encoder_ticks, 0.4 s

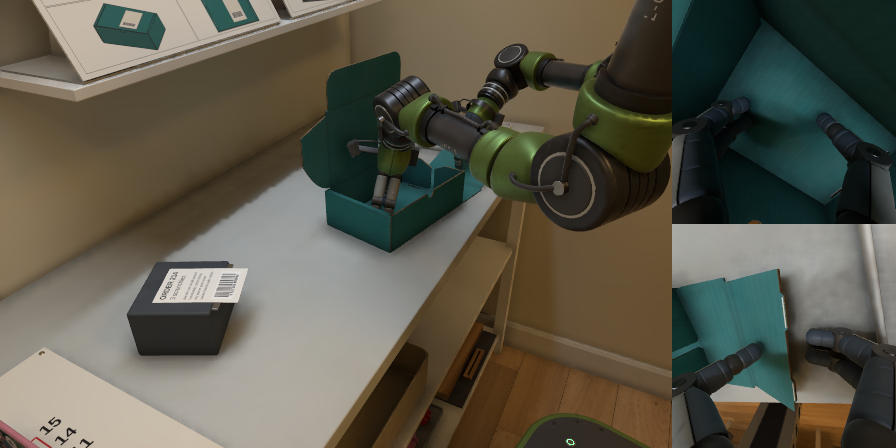R joints 17 8 78 55 -95 74, 519 -222 790, 12 26 -96, -5 -96 -27, 42, tips 0 -30 129, 12 29 131, -12 29 131. L joints -18 3 90 20 -59 131, 530 58 801, 13 11 -98, 52 -85 -3, 73, tips 0 46 146, 12 -44 147, -12 -44 147. Torso joints 672. Base. Camera -5 747 1289, 59 -62 -51, -74 -67 -4
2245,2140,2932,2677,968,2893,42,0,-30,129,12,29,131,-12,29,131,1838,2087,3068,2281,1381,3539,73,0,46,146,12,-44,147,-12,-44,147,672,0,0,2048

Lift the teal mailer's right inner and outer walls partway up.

2218,2130,2945,2680,995,2914,43,0,-30,130,12,30,131,-12,29,131,1838,2088,3049,2282,1398,3533,58,0,48,146,12,-44,147,-12,-32,147,671,0,0,2048
